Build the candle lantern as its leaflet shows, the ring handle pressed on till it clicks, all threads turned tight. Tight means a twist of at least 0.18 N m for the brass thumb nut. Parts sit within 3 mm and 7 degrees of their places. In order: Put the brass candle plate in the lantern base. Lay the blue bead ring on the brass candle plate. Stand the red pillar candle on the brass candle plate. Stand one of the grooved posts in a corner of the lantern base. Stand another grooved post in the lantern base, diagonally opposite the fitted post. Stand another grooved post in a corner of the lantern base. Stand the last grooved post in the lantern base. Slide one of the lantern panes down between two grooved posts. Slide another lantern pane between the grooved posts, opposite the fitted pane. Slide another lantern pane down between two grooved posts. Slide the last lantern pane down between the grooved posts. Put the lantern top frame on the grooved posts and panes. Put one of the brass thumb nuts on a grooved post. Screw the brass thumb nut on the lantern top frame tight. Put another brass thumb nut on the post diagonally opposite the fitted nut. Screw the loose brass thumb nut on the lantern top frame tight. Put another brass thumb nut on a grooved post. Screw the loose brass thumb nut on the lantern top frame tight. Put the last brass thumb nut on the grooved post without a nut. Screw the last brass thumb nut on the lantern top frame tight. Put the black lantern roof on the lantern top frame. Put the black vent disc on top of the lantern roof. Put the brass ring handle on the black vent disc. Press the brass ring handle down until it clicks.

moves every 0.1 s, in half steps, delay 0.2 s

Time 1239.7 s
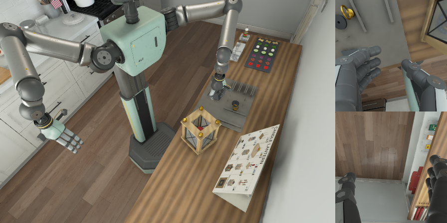C552 R371691363500600500594500465126t500425645i523574647m500574647r477574647e341601430 L562745468500600500423500436037t500528645i523474646m500474646r477474647e579634527

L566552559500466500500
L561548555500470498500e499540550
L553544548500474498500e498538540
L538534536498480500500
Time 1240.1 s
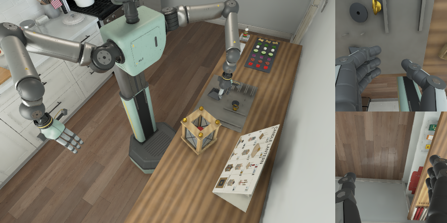C552 R371691363500600500594500465126t500425645i523574647m500574647r477574647e341600430 L579758482499600500444500417037t500528645i523474646m500474646r477474647e580647544

L528522525498486500500
L514510516500492498500
hold
hold
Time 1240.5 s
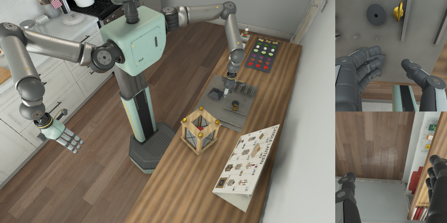C552 R371691363500600500594500465126t500425645i523574647m500574647r477574647e341601430 L585764488500600500454500411037t500528645i523474646m500474646r477474647e579651549

L498498500
hold
hold
L498498500
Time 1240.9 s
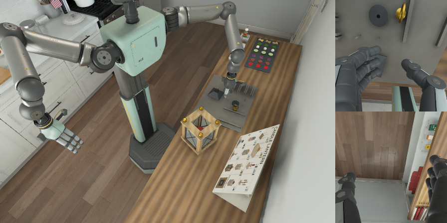C552 R371691363500600500594500465126t500425645i523574647m500574647r477574647e341601430 L585764488500600500454500411037t500528645i523474646m500474646r477474647e579651549

hold
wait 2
B497498506
B491492521
B484486538
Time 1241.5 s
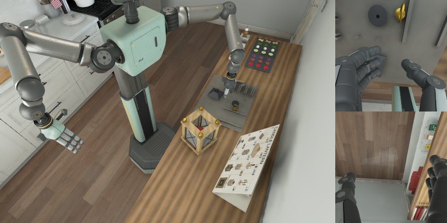C552 R371691363500600500594500465126t500425645i523574647m500574647r477574647e341601430 L585764487500600500454500411037t500528645i523474646m500474646r477474647e579651548

L494496503 B479482548
B479483547
B484487535
B493494517
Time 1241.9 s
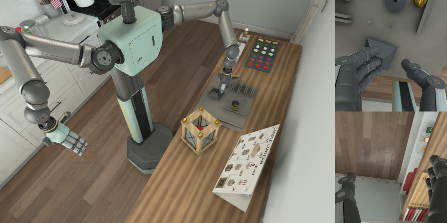C552 R379690357500600500597500476126t500425645i523574647m500574647r477574647e341601418 L577764505500600500465500406036t500528645i523474646m500474646r477474647e561651567

hold
L510506497500500502500
hold
hold
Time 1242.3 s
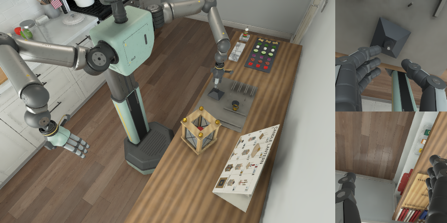C552 R380691354500600500598500480126t500425645i523574647m500574647r477574647e341601415 L572763511500600500469500405036t500528645i523474646m500474646r477474647e557651570

hold
hold
hold
hold
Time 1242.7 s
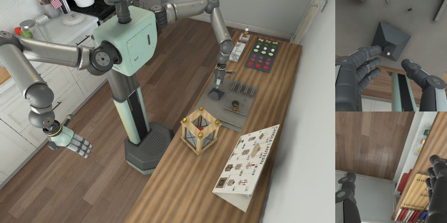C552 R382691354500600500598500480126t500425645i523574647m500574647r477574647e341601415 L574764511500600500469500405036t500528645i523474646m500474646r477474647e557651571

L504502500
R502498502
L499502512500498500500
L496504520500496500500
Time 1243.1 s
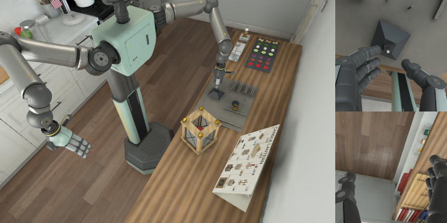C552 R381691354500600500598500480126t500425645i523574647m500574647r477574647e341601415 L573764511500600500469500405036t500528645i523474646m500474646r477474647e557651570

hold
L497500506
hold
hold
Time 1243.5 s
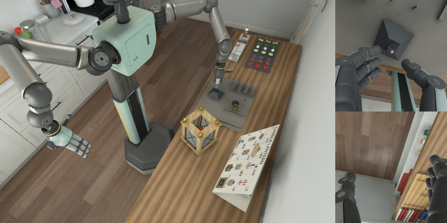C552 R381690355500600500598500480126t500425645i523574647m500574647r477574647e341601415 L573764513500600500471500404036t500528645i523474646m500474646r477474647e557651572

hold
L498516500
L496536500
L496550502
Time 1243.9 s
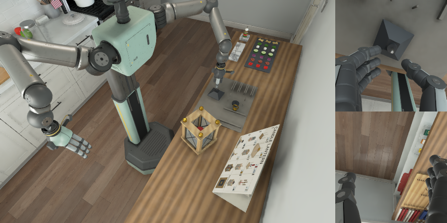C552 R382691354500600500598500480126t500425645i523574647m500574647r477574647e341601415 L573765513500600500471500404036t500528645i523474646m500474646r477474647e557652572

L498552500
L500544500
L500530502
L498516504
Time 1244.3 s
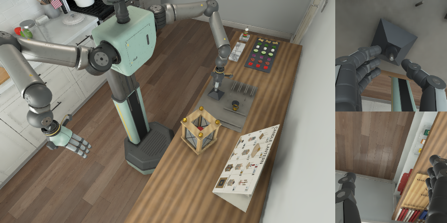C552 R381691354500600500598500480126t500425645i523574647m500574647r477574647e341601415 L573774513499600500471500404036t500528645i523474646m500474646r477474647e558656568

hold
hold
Lt500498500i500501500m500501500r500502500
Lt500495500i500505500m500504500r500505500
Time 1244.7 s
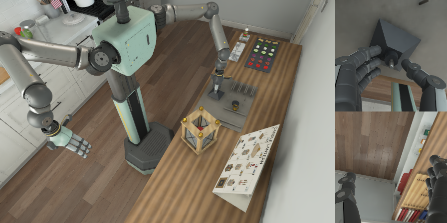C552 R381691354500600500598500480126t500425645i523574647m500574647r477574647e341601415 L573779513499600500471500404036t500528645i523474646m500474646r477474647e558658567

Lt500495500r500505500
Lt500495500i500505500m500504500r500505500
Lt500495500i500505500m500504500r500505500
Lt500495500i500505500m500504500r500505500
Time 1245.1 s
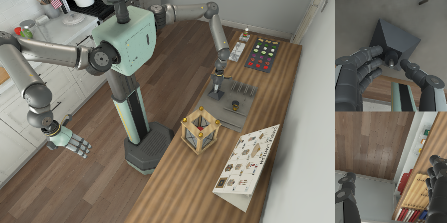C552 R381691354500600500598500480126t500425645i523574647m500574647r477574647e341601415 L573779513500600500471500404030t500524645i523478646m500477646r477478647e558658567

Lt500495500i500505500m500504500r500505500
Lt500495500i500505500m500504500r500505500
Lt500495500i500505500m500504500r500505500
Lt500500499i500505500m500501500r500505500
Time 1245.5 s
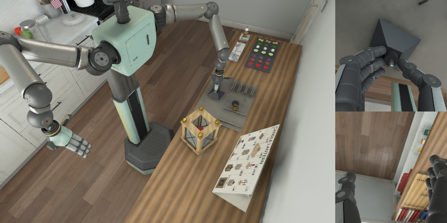C552 R381691354500600500598500480126t500425645i523574647m500574647r477574647e341601415 L573779513500600500471500404021t500520645i523483646m500480646r477483647e558658567

Lt500501500i500505500m500499500r500505500
Li500505500r500505500
Li500501500r500506500
Li500499500r500506500
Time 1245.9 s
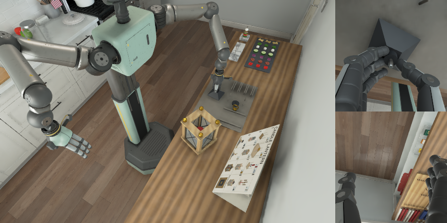C552 R381691354500600500598500480126t500425645i523574647m500574647r477574647e341601415 L573779513500600500471500404019t500518645i523488647m500481647r477489647e558658567

Lt500496499i500502499m500501500r500501499
Lt500493497i500504498m500503499r500501498
Lt500493497i500505498m500504499
Lt500493498i500505499
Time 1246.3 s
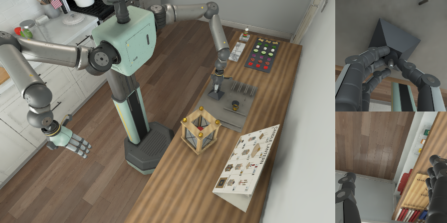C552 R381691354500600500598500480126t500425645i523574647m500574647r477574647e341601415 L573779513500600500471500404020t500518645i523489647m500481647r477494646e558658567

Lt500493498i500506499m500505499r500501500
Lt500492497i500506498r500502499
Lt500491497i500506498m500506499
L500496500i500506497m500506498r500502499
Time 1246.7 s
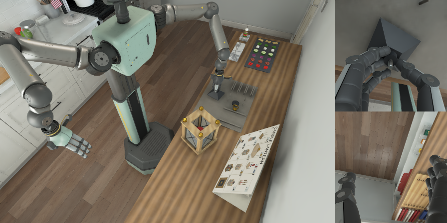C552 R381691354500600500598500480126t500425645i523574647m500574647r477574647e341601415 L573779513500600500471500404017t500517645i523490647m500482646r477495645e558658567

L500480500t500490497
L498462500i500507498m500507498
L494442495t500491496r500501500
L491428489500502498500t500491496i500507497
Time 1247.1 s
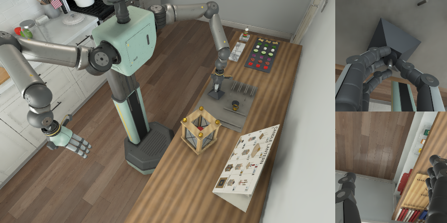C552 R382691354500600500598500480126t500425645i523574647m500574647r477574647e341601415 L573776512500600500471500404016t500516645i523490646m500481647r477496644e558657567

L488420477t500489496i500508497m500509497r500502500e502462500
L483422468500502500500t500489495i500509496e503462490
L478424457t500488495m500510496r500502499
L475426447502504500500
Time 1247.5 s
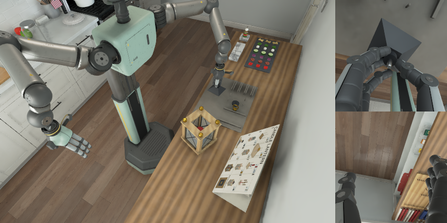C552 R381690355500600500598500480126t500425645i523574647m500574647r477574647e341601415 L571761509501600500470500405016t500515644i523490647m500481647r477498644e557651570

L470428439
L467432432500504500500
L464432424500506500500e510462429
L460436419e507446418
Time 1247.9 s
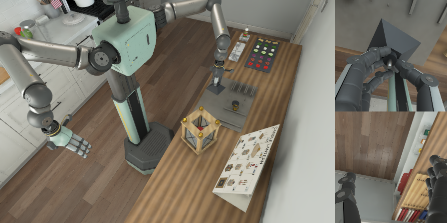C552 R381691354500600500598500480126t500425645i523574647m500574647r477574647e341601415 L566746497501600500468501405016t500515644i523490647m500481646r477499643e559644564

L459440415502504500500e503446414
L459444415502506500500e496446409
L459448413500506500500e488446408
L459450413500506500500e483456410
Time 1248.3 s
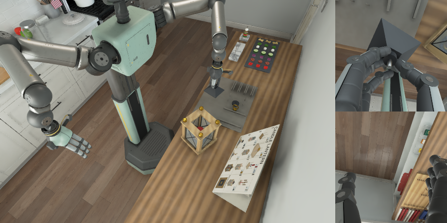C552 R381691354500600500598500480126t500425645i523574647m500574647r477574647e341601415 L557733479501600501464502407016t500515644i523490647m500481646r477499643e560634548

L457454411500506500500e480466407
L457458409500506500500e470460404
L456464407500506500500e462462401
L456470407500506500500e460478405
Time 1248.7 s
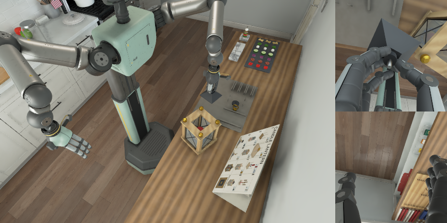C552 R381691354500600500598500480126t500425645i523574647m500574647r477574647e341600415 L549723459501600502460502408016t500515644i523490647m500481646r477499643e557624528

L456474407500506500500e458490407
L456476407500506500500
L457484409500506500500
L459498415
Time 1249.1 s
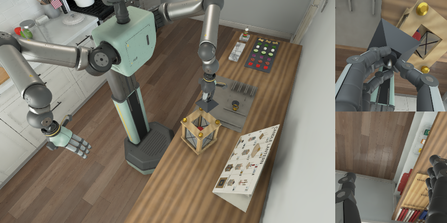C552 R381691354500600500598500480126t500425645i523574647m500574647r477574647e341601416 L538716435501600503455503411016t500515644i523490647m500481646r477499643e546618502

L469522436498504500500
L478542459
L492544483
L498534498
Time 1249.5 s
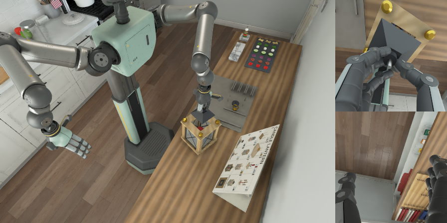C552 R381691354500600500598500480126t500425645i523574647m500574647r477574647e341601416 L532719421501600503453503412016t500515644i523490647m500481646r477499643e539621490

L502516504
L500504504
hold
Lt500489496i500509496m500511496
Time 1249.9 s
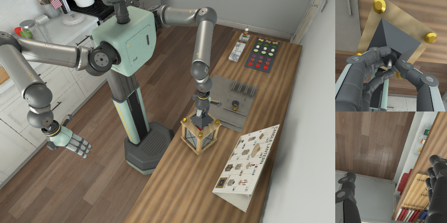C552 R382691354500600500598500480126t500425645i523574647m500574647r477574647e341601416 L531725419501600503453503412016t500515644i523490647m500481646r477499643e538626486

hold
hold
L499496506
L501496508
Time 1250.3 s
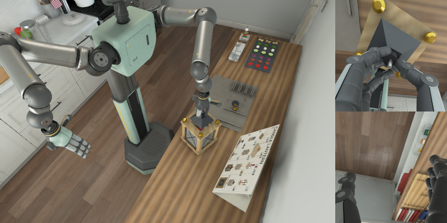C552 R381691354500600500598500480126t500425645i523574647m500574647r477574647e341601416 L531726419501600503453503412016t500515645i523491647m500482646r477499643e538626486

hold
hold
L498498504
hold
